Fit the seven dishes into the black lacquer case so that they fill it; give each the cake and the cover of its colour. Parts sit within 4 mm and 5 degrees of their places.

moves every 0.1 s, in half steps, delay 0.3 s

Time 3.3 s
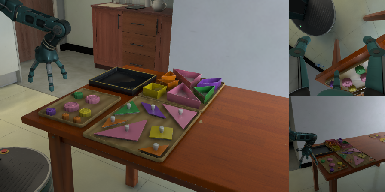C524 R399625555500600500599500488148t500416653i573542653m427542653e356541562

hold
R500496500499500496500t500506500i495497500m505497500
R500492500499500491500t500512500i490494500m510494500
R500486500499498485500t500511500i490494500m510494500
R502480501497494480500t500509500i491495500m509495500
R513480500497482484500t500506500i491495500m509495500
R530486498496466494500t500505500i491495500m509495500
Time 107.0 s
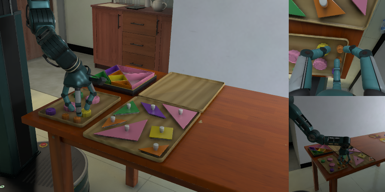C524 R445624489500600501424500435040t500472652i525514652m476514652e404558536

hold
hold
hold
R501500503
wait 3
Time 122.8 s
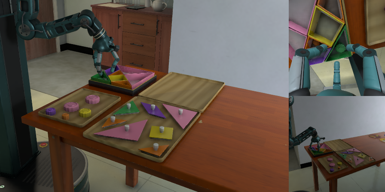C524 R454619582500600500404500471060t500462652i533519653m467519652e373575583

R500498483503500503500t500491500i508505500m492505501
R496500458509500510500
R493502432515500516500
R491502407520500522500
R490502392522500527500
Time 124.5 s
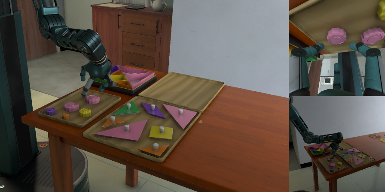C524 R447621534461585536410474465077t500453652i541524653m459524653e408566555

R500512500
R501524503
R501532503
R500528500
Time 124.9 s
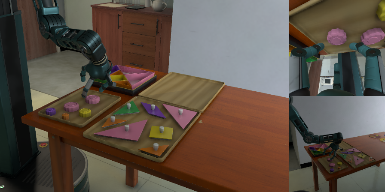C524 R447622534461585536410474466077t500453652i541524653m459524653e408566555

R501516498
R501508498
R500502500
hold
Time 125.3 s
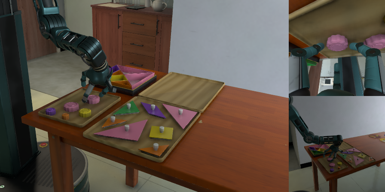C524 R447628534461585536410474466077t500453652i541524653m459524653e408566554

hold
Rt500503500i498499500m503498500
Rt500505500i496497500m505497500
hold
Rt500505500i496497500m505497500
Rt500501500i499499500m501499500
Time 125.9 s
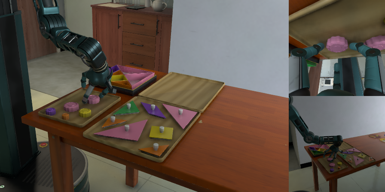C524 R447628534461585536410474466077t500453652i541523653m459523653e408566554

Rt500504500i495497499m505497499
Rt500505499i493496498m506496498
R500492500
R500482500t500505499i494496499m505497499
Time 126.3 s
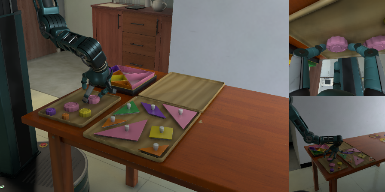C524 R447628534462585536410474466066t500459652i537521653m465520653e408566554

R500466500t500505499
R499454502
R501456503
R504468506t500503500i496498500m498501501
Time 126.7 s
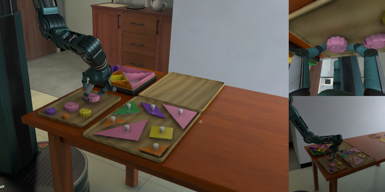C524 R447626534461585536410474466058t500460652i534520652m471517651e408566555

R515482518500496500500t500502500i498499500m497502501
R528494535500492500500t500501500
R547498559500490500500i499499500m497502501
R562500577500488500500i499499500m498501500
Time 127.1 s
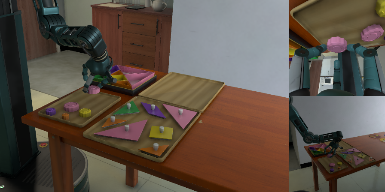C524 R448618535462585536410474466057t500461652i534520652m472516652e408566555

R569500586500486500500i500499500m498501500
R572498590500484500500t500501500
R574498590500484500500t500500499
R573498592501484498500t500500499
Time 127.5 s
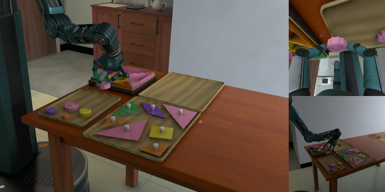C524 R458617548458585532413474458060t500461652i534520653m469518652e412566559

R571498591501484498500t500502500i498499499m501500500
R568500588503486499500t500500501i499499500m499501501
R562500577502488501500t500500501m499501500
R544500554500492500500
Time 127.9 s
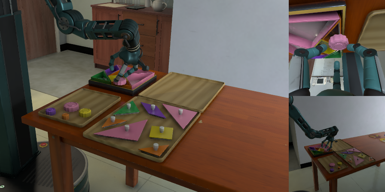C524 R474617567455585526419473447060t500461652i534520653m468519652e423563565

R519500524501496498500
R503500503
hold
hold
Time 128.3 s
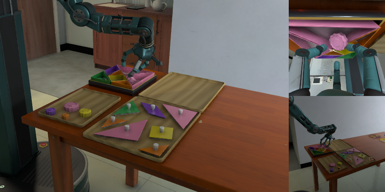C524 R486617582452585523424472441060t500461653i533519653m467519652e436555571

hold
hold
hold
R498500499497500501500
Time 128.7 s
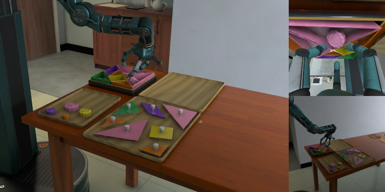C524 R486617581452585523424474441061t500461653i533519653m467519652e436555571

R498500499492502499500
R494502500481504500500
R489504500470508500500
R487504500458512498500
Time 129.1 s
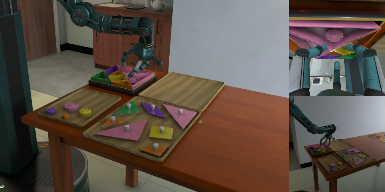C524 R486617581452585522424472441061t500461653i533519653m467519652e436555571

R486504497451514495500
R486504497455512496500
R488504498463508495500
R492508499475506498500
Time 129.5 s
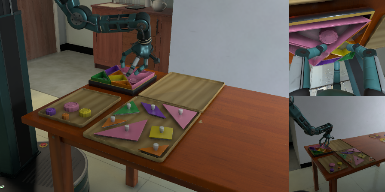C524 R483618580454589503420460455061t500461653i533519653m467519652e431559576

R496514499
R498518499496500501500
R500518500498500499500
R499516502
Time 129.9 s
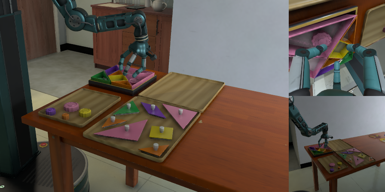C524 R481619579456588485417453471061t500461653i533519653m467519652e426563582

R500512500
R502508501
R506506502
R509504503t500496501
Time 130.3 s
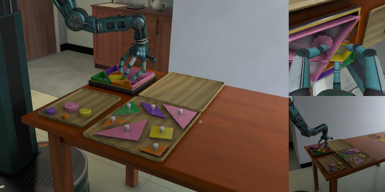C524 R481623579456588484416453471059t500463652i533519653m467519652e426563583

R511502504t500495501
R508500503t500494501
R504498501
R500490500t500494501
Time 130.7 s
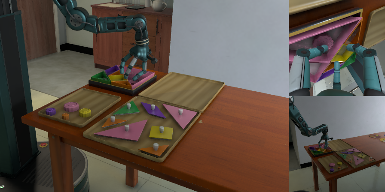C524 R483623580456588484416453471058t500464652i533519653m467519652e427562583

R500480500
R500474500t500499500
R500474500t500503500
R500484500
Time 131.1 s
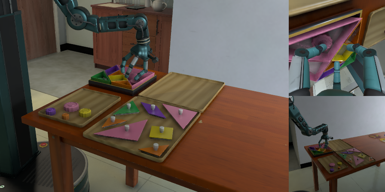C524 R483622580456588484416453471061t500460653i533519653m467519652e428561583

hold
hold
R500500500
R500498500
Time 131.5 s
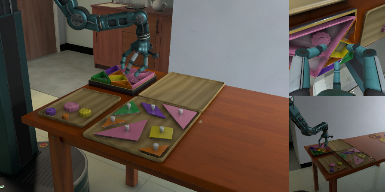C524 R483618580456588484416453471061t500460653i533519653m467519652e428561583

R500488500e500490500
R500474500e500474500
R500460500e500462500
R498456499e500458500
R498462499e500458500
R500476500e500470500
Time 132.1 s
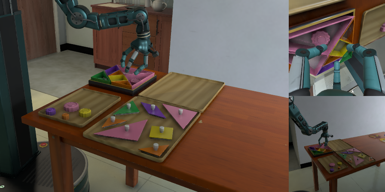C524 R484615580456588484416453471061t500461653i533519653m467519652e428559583

R500492500
hold
hold
hold
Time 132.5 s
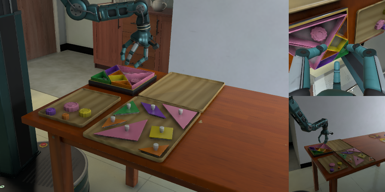C524 R483607580456588484416453471061t500461653i533519653m467519652e428551583

R498500495t500503500i498499500m502499500
R492502487503498499500t500506500i495497500m506496500
R479506465506492496500m508495500
R466508441509488493500t500506500i495497500m504498500
